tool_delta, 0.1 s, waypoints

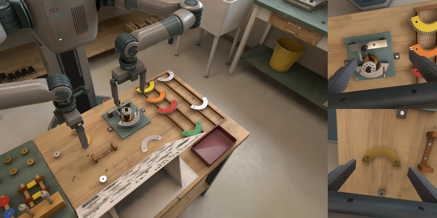R -288 768 503, 0 100 0, 65 0 -76, 128. L -91 716 683, 0 100 -1, 75 0 67, 128. Base. Camera 821, 7 76 65, 100 -9 0

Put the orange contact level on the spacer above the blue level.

R501500499500500500500 L538572506500501500499 B500500500
